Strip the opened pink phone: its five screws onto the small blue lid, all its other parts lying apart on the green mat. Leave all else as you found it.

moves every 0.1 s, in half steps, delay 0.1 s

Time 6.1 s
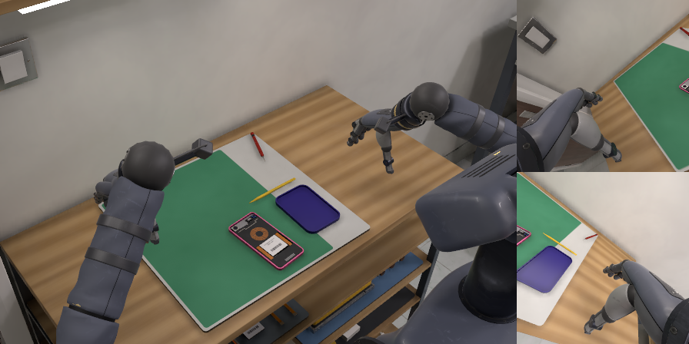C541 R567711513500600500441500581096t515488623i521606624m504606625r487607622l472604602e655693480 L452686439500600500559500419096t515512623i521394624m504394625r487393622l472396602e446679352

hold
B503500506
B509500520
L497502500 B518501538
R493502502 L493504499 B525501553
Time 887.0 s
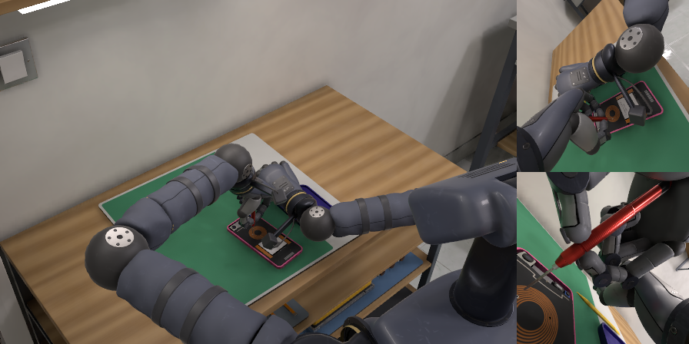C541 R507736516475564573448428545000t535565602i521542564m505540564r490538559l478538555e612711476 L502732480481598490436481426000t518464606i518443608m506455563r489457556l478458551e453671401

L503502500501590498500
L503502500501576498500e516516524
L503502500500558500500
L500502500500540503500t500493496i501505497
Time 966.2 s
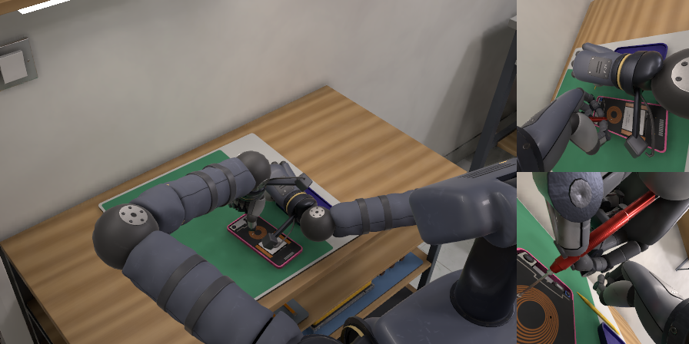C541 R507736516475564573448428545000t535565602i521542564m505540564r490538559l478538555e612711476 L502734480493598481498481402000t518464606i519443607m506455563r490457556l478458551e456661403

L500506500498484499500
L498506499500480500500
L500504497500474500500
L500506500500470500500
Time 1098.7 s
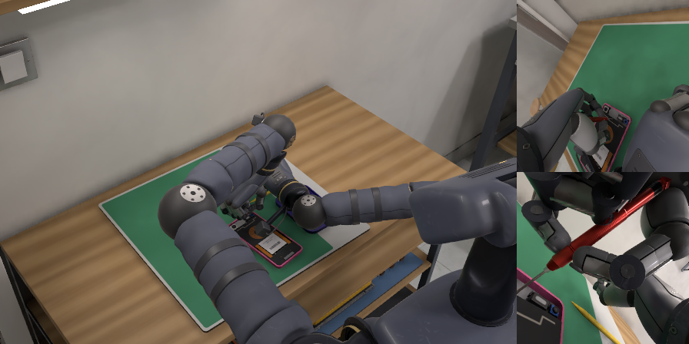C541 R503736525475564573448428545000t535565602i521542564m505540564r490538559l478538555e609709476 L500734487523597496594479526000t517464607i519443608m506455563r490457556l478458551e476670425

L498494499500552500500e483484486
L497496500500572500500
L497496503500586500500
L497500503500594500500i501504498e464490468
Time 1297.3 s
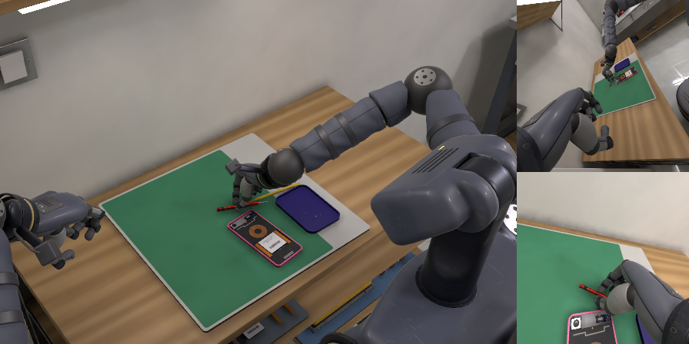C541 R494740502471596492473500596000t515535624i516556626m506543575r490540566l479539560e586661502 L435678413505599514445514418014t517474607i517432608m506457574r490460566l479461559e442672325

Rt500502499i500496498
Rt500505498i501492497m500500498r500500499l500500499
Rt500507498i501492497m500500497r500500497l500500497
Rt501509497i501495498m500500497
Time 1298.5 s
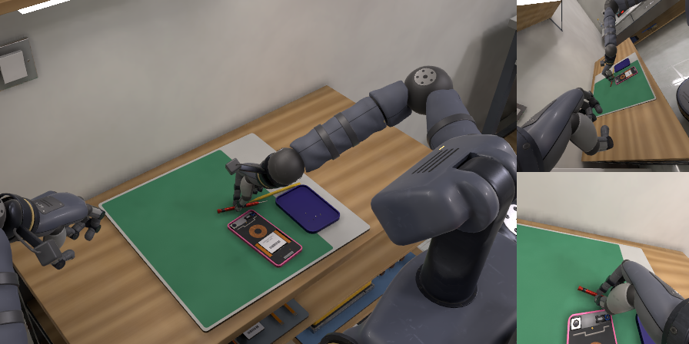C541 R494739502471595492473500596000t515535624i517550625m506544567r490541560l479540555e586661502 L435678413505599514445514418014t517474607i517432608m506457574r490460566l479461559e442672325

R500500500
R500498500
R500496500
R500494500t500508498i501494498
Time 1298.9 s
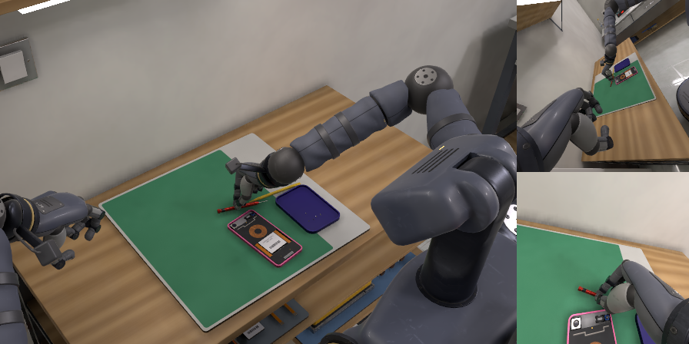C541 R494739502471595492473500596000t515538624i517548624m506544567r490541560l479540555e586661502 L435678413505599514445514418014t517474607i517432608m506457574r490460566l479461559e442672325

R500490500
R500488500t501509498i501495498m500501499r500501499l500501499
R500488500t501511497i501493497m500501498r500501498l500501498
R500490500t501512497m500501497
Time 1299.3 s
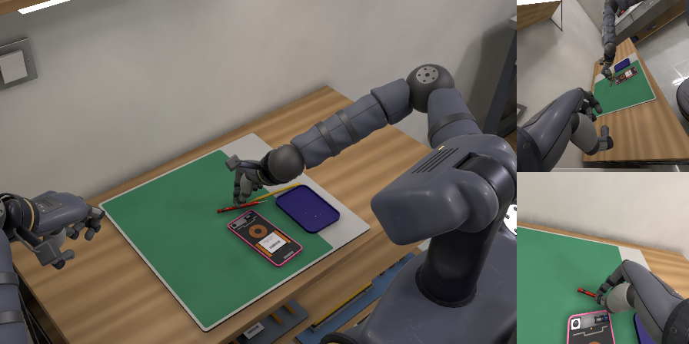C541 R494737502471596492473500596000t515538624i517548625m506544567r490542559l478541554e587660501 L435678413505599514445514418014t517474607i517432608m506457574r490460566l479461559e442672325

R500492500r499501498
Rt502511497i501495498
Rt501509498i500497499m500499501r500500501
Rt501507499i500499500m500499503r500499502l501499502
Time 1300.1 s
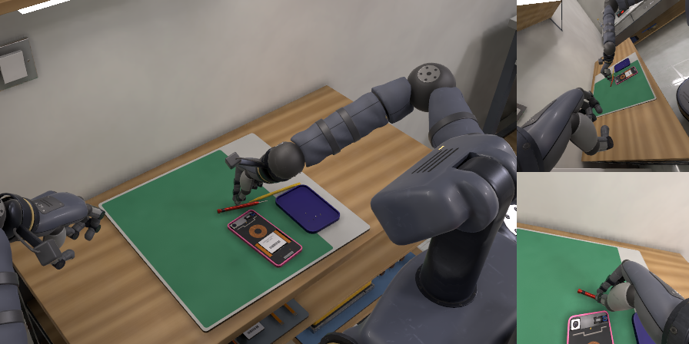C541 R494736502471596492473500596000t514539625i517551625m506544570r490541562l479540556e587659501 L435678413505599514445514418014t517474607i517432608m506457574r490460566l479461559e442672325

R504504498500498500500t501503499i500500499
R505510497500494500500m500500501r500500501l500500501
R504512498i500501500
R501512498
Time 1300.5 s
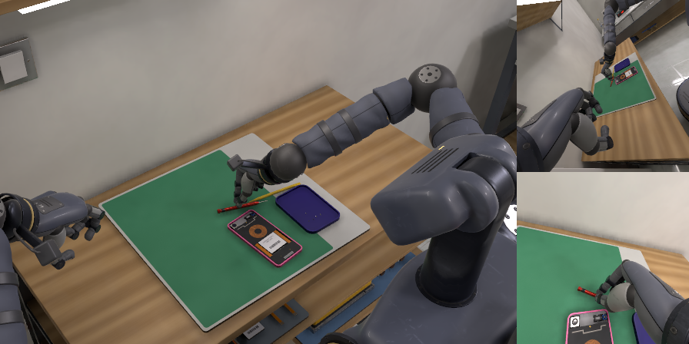C541 R495737502472596492471500596000t514538625i517549625m506544571r490541563l479540557e588660502 L435678413505599514445514418014t517474607i517432608m506457574r490460566l479461559e442672325

R500508500m500500501r500500501
R500506500
hold
R500502500t500503499
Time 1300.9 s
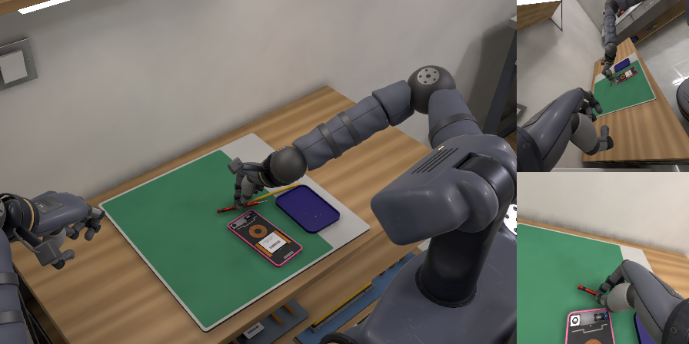C541 R495739502472596492471500596000t514538625i518549625m506544572r490541564l479540558e588661502 L435678413505599514445514418014t517474607i517432608m506457574r490460566l479461559e442672325

R500502500t501506498i500499499
Rt501505499i500501500
Ri500499500
Rt501506499m500500499r500500499
Rt501509497i501493497m500500498r500500498l500500499
Rt501510497i501491496m500500497r500500497l500500498
Ri501490496m500500497r500500497
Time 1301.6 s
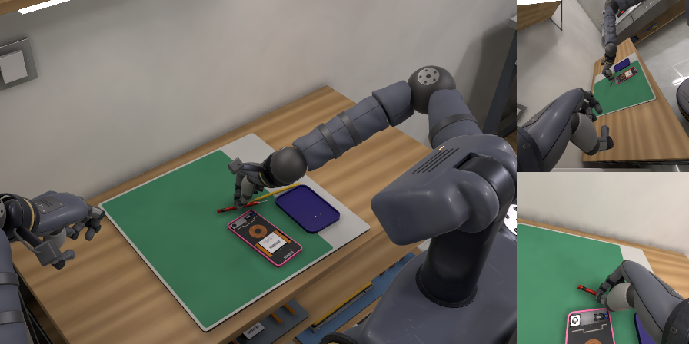C541 R495739502472595492471500596000t514539625i517550625m506544571r490541564l479540558e588661502 L435678413505599514445514418014t517474607i517432608m506457574r490460566l479461559e442672325

Rm500500497r500500497l501501498
Rm500500497r500501498l501501498
hold
Rl500500499
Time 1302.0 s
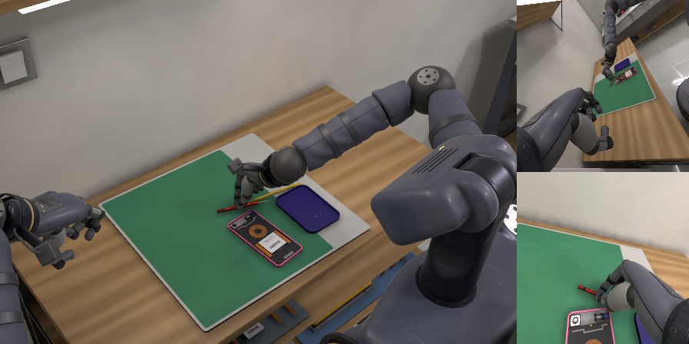C541 R495739502472595491471500596000t514539625i517549625m506544568r490541560l479540555e588661502 L435678413505599514445514418014t517474607i517432608m506457574r490460566l479461559e442672325

hold
R500504500
hold
hold
hold
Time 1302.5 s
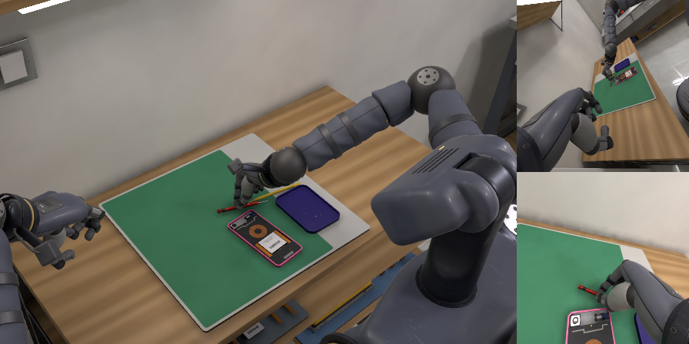C541 R495739502471595492471500596000t514539625i517549625m506544567r490541560l478540554e588661502 L435678413505599514445514418014t517474607i517432608m506457574r490460566l479461559e442672325

Rm500500501
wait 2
R496504499
R490504497
R482502493
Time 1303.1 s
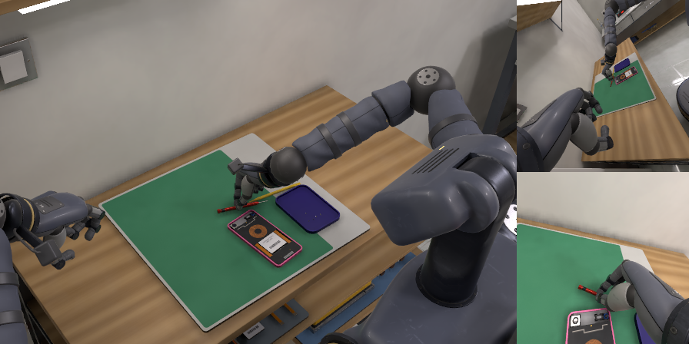C541 R494739502472596492471500596000t513539625i517549625m506544567r490541560l478540554e587661502 L435678413505599514445514418014t517474607i517432608m506457574r490460566l479461559e442672325

R474504491
R468504489e466498490
R466502488
R465502489
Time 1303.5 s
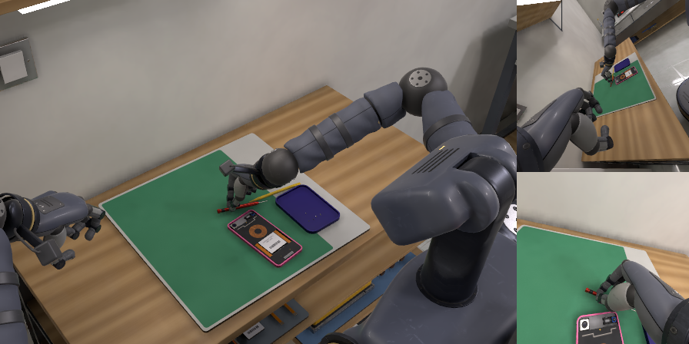C541 R490739500472596492471500596000t513539625i517549625m506544567r490541560l478540554e582661501 L435678413505599514445514418014t517474607i517432608m506457574r490460566l479461559e442672325

R465504489
R468504489
R472502490
R476502491
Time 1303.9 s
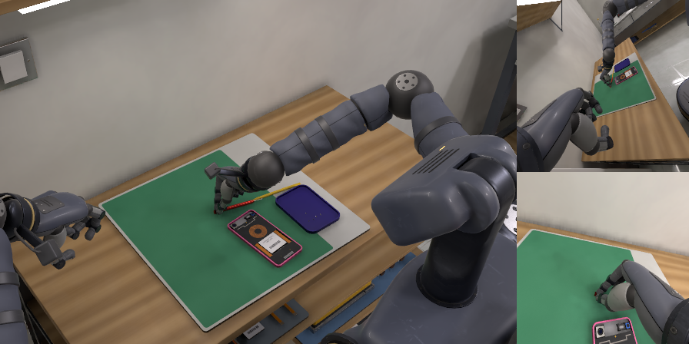C541 R483739498472596492471500596000t513539625i517549625m506544567r490541560l478540554e576662499 L435678413505599514445514418014t517474607i517432608m506457574r490460566l479461559e442672325

R484504494
R491504495
R497502497
R497500500
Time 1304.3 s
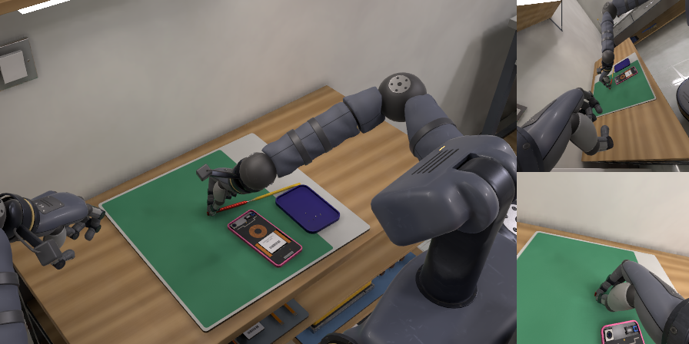C541 R480739497472596492471500596000t513539625i517549625m506544567r490541560l478540554e573663498 L435678413505599514445514418014t517474607i517432608m506457574r490460566l479461559e442672325

R497494500
R498484499e500486497
R500476500t502510497i501493497e501480496
R500468500t502511497i501492497m500500499r500500499
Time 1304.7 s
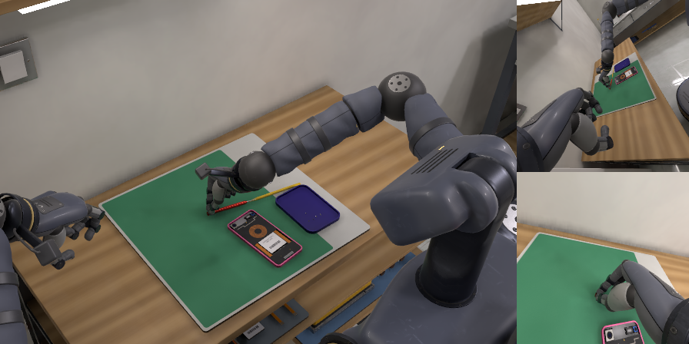C541 R479737497472596491471500596000t513540624i517549625m506544567r490541560l478540554e573661497 L435678413505599514445514418014t517474607i517432608m506457574r490460566l479461559e442672325

R500466500t503512496i502490496m500501498r500501498l500501499
R502468501t503513496i502489496m500500497l500501498
R500476500m500500497r500501498
R501486498m500501498r499501498l500500498
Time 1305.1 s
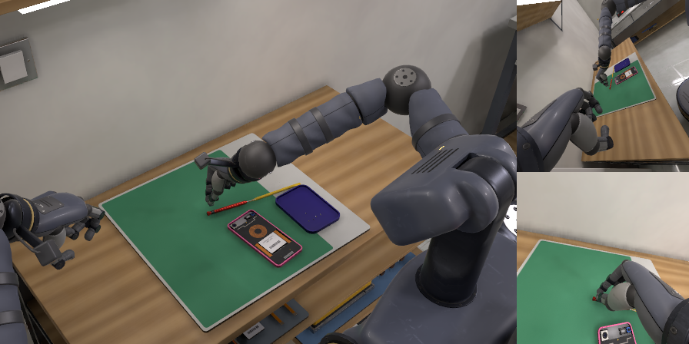C541 R479730497472596492471500596000t514541624i517551625m506544566r490542558l478541553e574658497 L435678413505599514445514418014t517474607i517432608m506457574r490460566l479461559e442672325

Rt502508497i501491497m500501498r499501498l500501498
R500500500t502504499i501496499m500501500r500500499l501500500
Rt502503499m500499502r500499502l501499502
Ri501498499m500499504r500499504l501498503
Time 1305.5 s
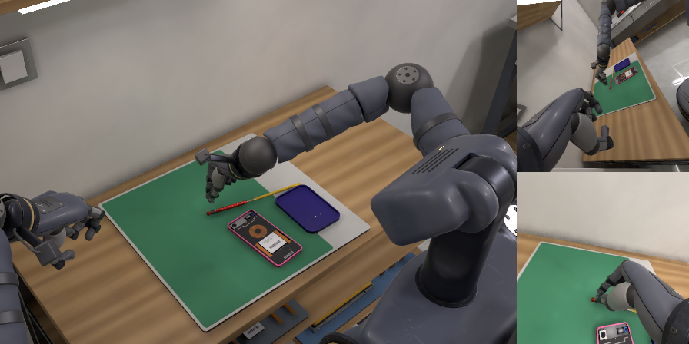C541 R480729497472596491471500596000t514540625i517551625m506545563r490543556l478542551e575657497 L435678413505599514445514418014t517474607i517432608m506457574r490460566l479461559e442672325

Rt501503498m500499504r500499504l500499503
Ri500499499m500500504r500499503l500499503
Rt501502499i500502500m500500504r500499504l500499503
Rt501504499i500501500m500500504l501499503
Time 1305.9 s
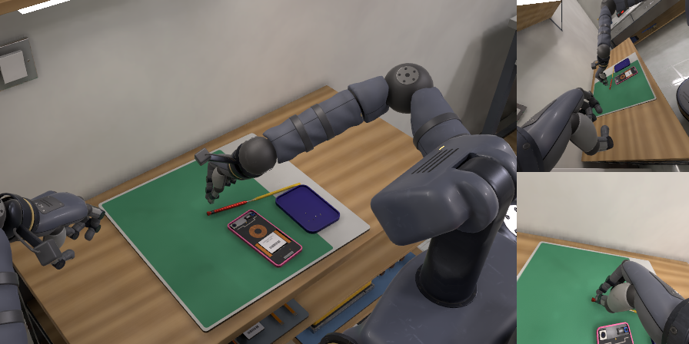C541 R479729497472596492471500596000t514538624i518549625m506544568r490541561l478540555e575657497 L435678413505599514445514418014t517474607i517432608m506457574r490460566l479461559e442672325

Rt501505499m500500502
Rl501500500
Rt501504499
hold
Ri500502500
Rl500500501
hold
Rm500500501
Rt501503498
hold
Rt501504498i500501500
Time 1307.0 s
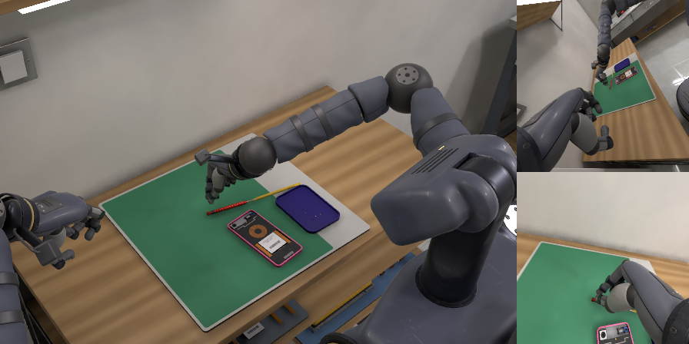C541 R479729497472596492471500596000t514538624i518549625m506544572r490541564l479539558e575657497 L435678413505599514445514418014t517474607i517432608m506457574r490460566l479461559e442672325

Rt501505499i500500499m500500498r500500499l500501499
Rt501504499i500503500
Rt501495501i499514503m500500499
Rt500478503i497536504m500500502r500500501
Rt499461502i498548501m500500503r500500502l501500501
Rt500455498i499544497m500500503
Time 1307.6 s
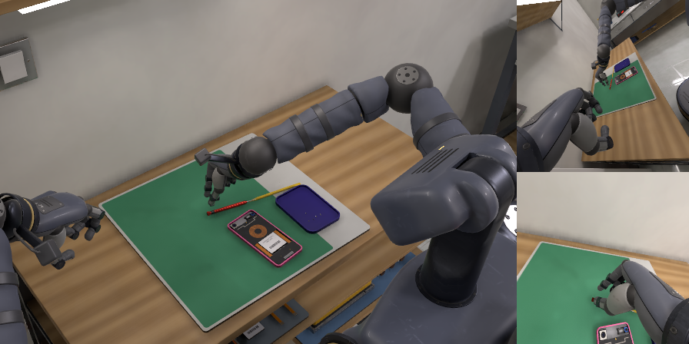C541 R479729497472596492471500596016t514526626i516569629m506544572r490541563l478540557e575657497 L435678413505599514445514418014t517474607i517432608m506457574r490460566l479461559e442672325

Ri500524496r500500502l500500502
Rt501483496i500513496
Rt501494498l500499501
hold
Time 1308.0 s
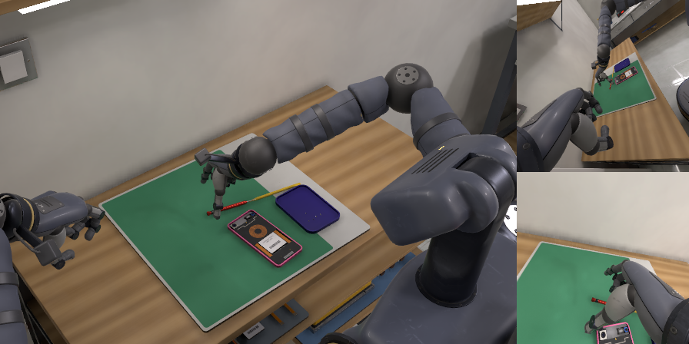C541 R479729497472596492471500596072t514487623i516604624m506544574r490541565l478540559e575657497 L435678413505599514445514418014t517474607i517432608m506457574r490460566l479461559e442672325

hold
Rt500507502i499494502
Rt500516502i499483501
Rt500517499i499482498
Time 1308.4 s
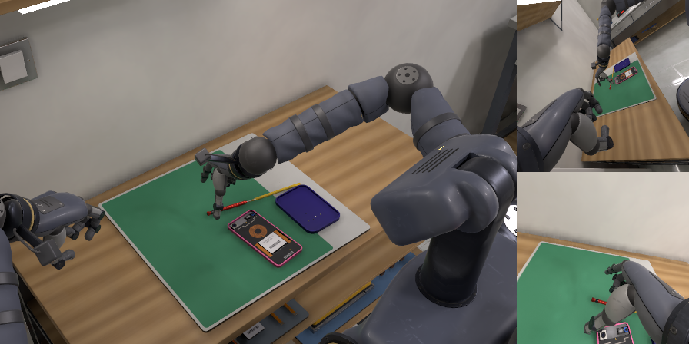C541 R479729497472596492471500596069t515490623i515603624m506544574r490541566l478539559e575657497 L435678413505599514445514418014t517474607i517432608m506457574r490460566l479461559e442672325

Rt500513496i500487495
Rt500510490i501489484
Rt501511484i501489485
Rt501511487i501490489
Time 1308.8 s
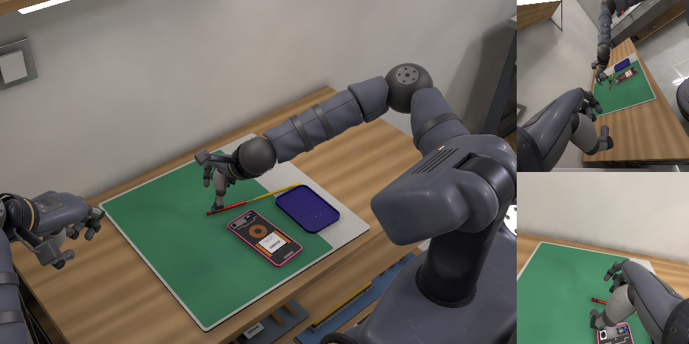C541 R479729497472596492471500596038t515509618i516581615m506544574r490541566l478539559e575657497 L435678413505599514445514418014t517474607i517432608m506457574r490460566l479461559e442672325

Rt501512492i501490497
Rt501510497i502489500
Rt501512499i501489500
Ri501495500
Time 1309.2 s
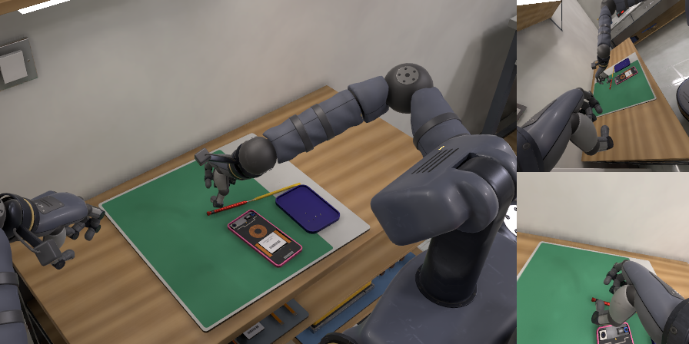C541 R479729497472596492471500596018t517523607i517568608m506544574r490541566l478539559e575657497 L435678413505599514445514418014t517474607i517432608m506457574r490460566l479461559e442672325

Ri500497500
Rt500501500
Rt500497499i501494498
Rt500496500i500499500
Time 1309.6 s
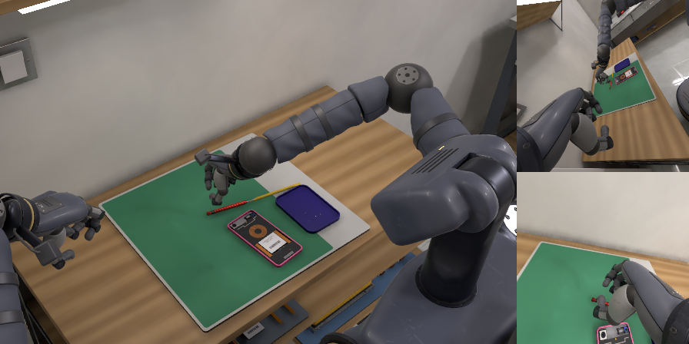C541 R479729497472596492471500596009t517530607i518564608m506544574r490541566l478539559e575657497 L435678413505599514445514418014t517474607i517432608m506457574r490460566l479461559e442672325

Rt500502499i500497499
Rt501510497i501494497m500500498r500500498l501501498
Rt500502500i500501500m500500501r500500501l500500501
Rt500500501m500500501l500500501
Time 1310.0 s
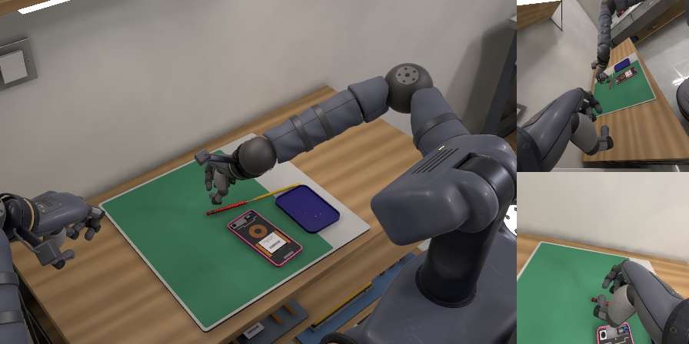C541 R479729497472596492471500596003t518533605i519558606m506544573r490541565l479539558e575657497 L435678413505599514445514418014t517474607i517432608m506457574r490460566l479461559e442672325

Ri499505502
R502500501498500499500
R513504506498494496500
R528512516497488495500
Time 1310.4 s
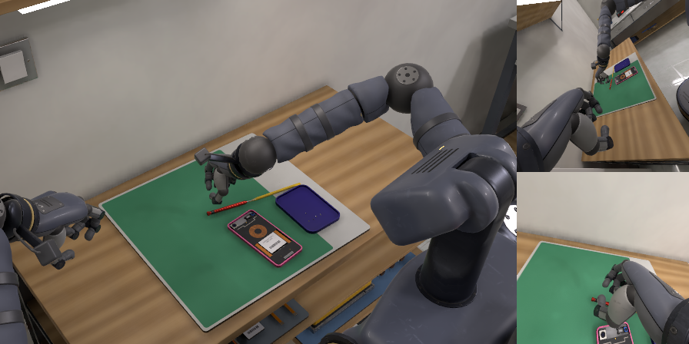C541 R480729497472596491470501595007t517531607i518563608m506544574r490541566l478539560e575657497 L435678413505599514445514418014t517474607i517432608m506457574r490460566l479461559e442672325

R542522522495484493500e541504516
R548530524495482491500
R534534518496486492500
R515536507
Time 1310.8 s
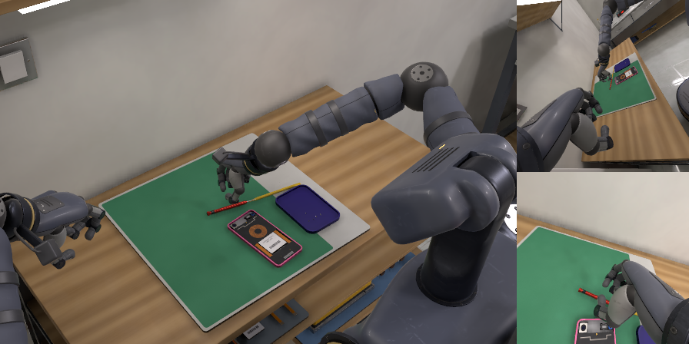C541 R489734501480597485459505591007t517531607i518563608m506544574r490541566l478539560e583658500 L435678413505599514445514418014t517474607i517432608m506457574r490460566l479461559e442672325

R503530500500500500500
R500522500
R501514498
hold
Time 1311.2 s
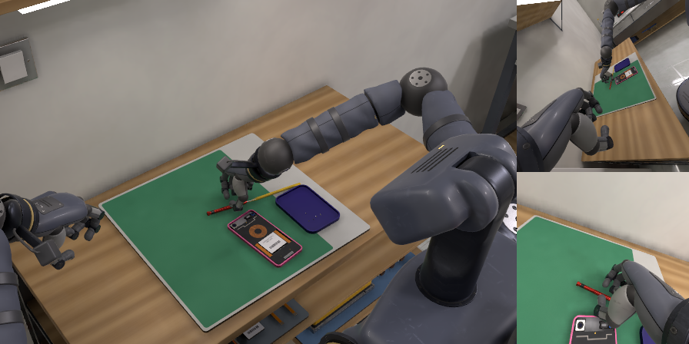C541 R490740502480597484458506591007t517531607i518563608m506544574r490541566l478539560e584662501 L435678413505599514445514418014t517474607i517432608m506457574r490460566l479461559e442672325

R500500500
hold
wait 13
R500506500
R501512498500498500500
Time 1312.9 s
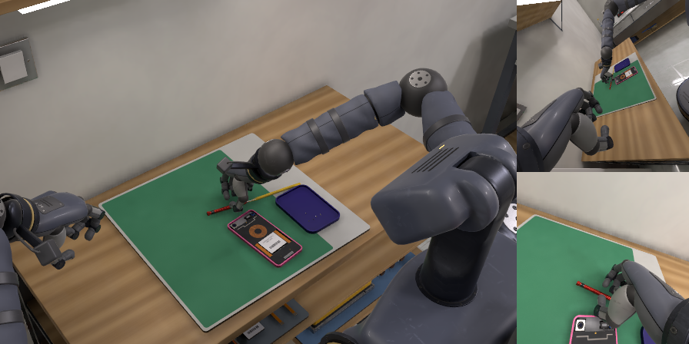C541 R490741502480597485458506591007t517531607i518563608m506544574r490541566l478539560e584662501 L435678413505599514445514418014t517474607i517432608m506457574r490460566l479461559e442672325

R501512498
R502510501
hold
R500504500
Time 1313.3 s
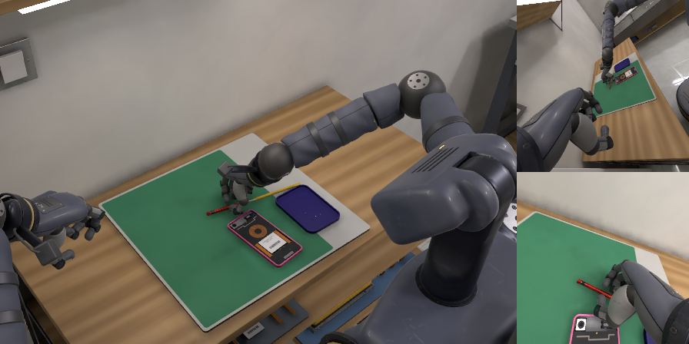C541 R490743502480597484457506590007t517531607i518563608m506544574r490541566l478539560e584664502 L435678413505599514445514418014t517474607i517432608m506457574r490460566l479461559e442672325

hold
R500502500
hold
hold
hold
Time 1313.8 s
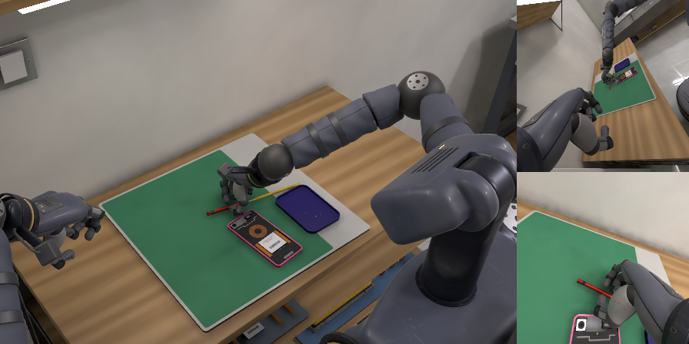C541 R490744502480597484458506590007t517531607i518563608m506544574r490541566l478539560e583664502 L435678413505599514445514418014t517474607i517432608m506457574r490460566l479461559e442672325

hold
R500502500
hold
R500502500
R500502500
hold
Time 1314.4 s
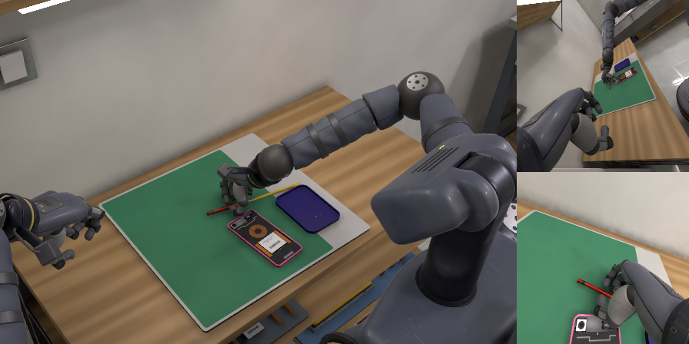C541 R490744502480597484458506590007t517531607i518563608m506544574r490541566l478539560e583664502 L435678413505599514445514418014t517474607i517432608m506457574r490460566l479461559e442672325

R500502500e497494497
hold
R501502498
hold
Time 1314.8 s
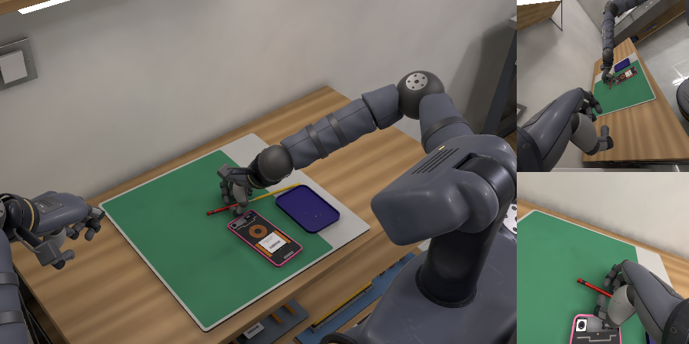C541 R490744502480597484458506590007t517531606i518563608m506544574r490541566l478539560e583664501 L435678413505599514445514418014t517474607i517432608m506457574r490460566l479461559e442672325

R502504501
hold
R500506500
hold
R500500500
Rt500499500
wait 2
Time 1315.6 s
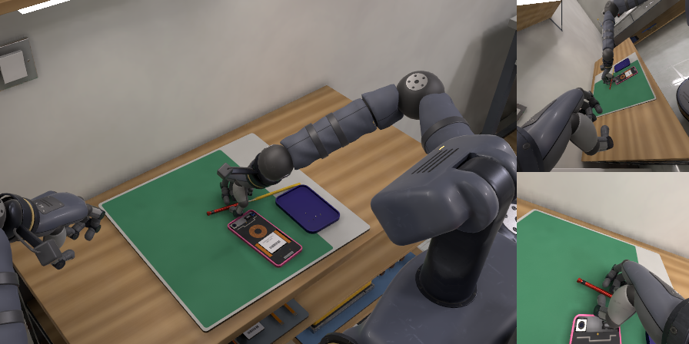C541 R490744502480597484458506590008t518531606i518563608m506544574r490541566l478539560e583664501 L435678413505599514445514418014t517474607i517432608m506457574r490460566l479461559e442672325

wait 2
R501502498t500504500i501496500
Ri501495500
Rt500504500
Rt499503500i500495500
Ri500495500
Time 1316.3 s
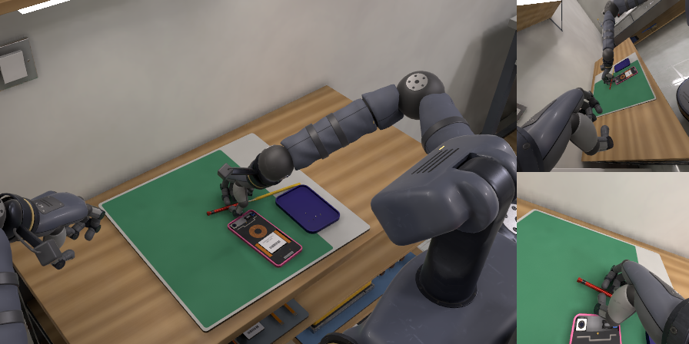C541 R490744502480597484458506590002t518534606i519559608m506544574r490541566l478539560e583664501 L435678413505599514445514418014t517474607i517432608m506457574r490460566l479461559e442672325

R501500498t500502500i500495500
Rt501500500i500499500
Rt500500499i500498499r500500499
Rt501502497i501497497m500500497r500500497l501500498
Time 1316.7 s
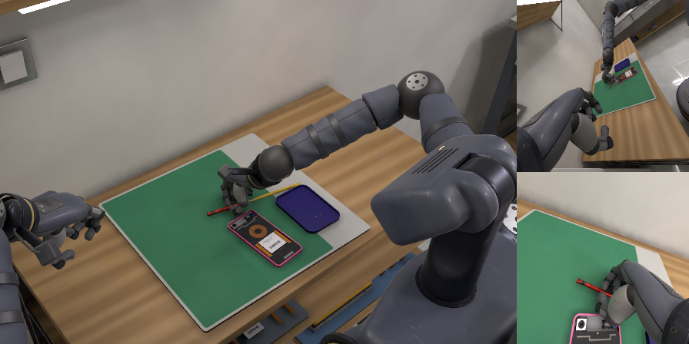C541 R490744502480597484458506590000t518536607i519556608m506544574r490541566l478539560e583664501 L435678413505599514445514418014t517474607i517432608m506457574r490460566l479461559e442672325

Rt500505497i501495497
Rm500500497r500500497l501501497
Rm500500497r500500497
Rt500503499i500497499m500500497r500500497l501500497
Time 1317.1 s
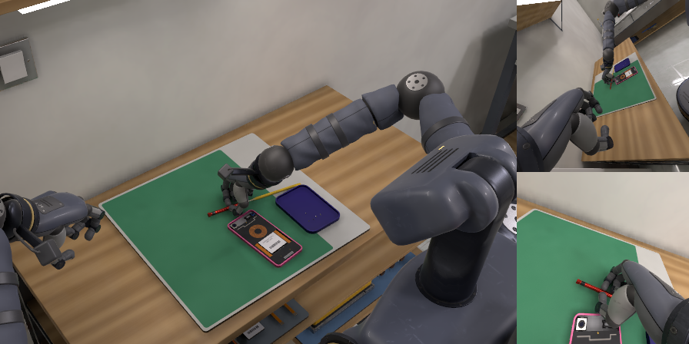C541 R490745502480597484458506590000t518536605i519555607m506544571r490541564l479539558e583664501 L435678413505599514445514418014t517474607i517432608m506457574r490460566l479461559e442672325

Ri501496499m500500497r500500497l500500498
Rt501504499i501496498m500500497r500500497l500500498
R500498500i501495498m500500497l500500498
R500496500t500505498m500500497r500501497l500501498
